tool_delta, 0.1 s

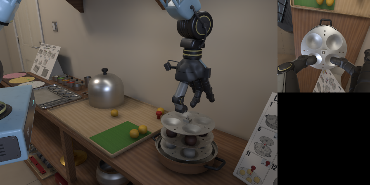R 169 307 692, 0 100 0, 67 0 74, 38, tips 0 -32 157, 30 123 158, 0 29 160, -30 118 163. Camera 1328, 0 34 94, 100 1 0

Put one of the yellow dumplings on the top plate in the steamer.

R500501500500500500501t500499501i500501499m500500500r500506495
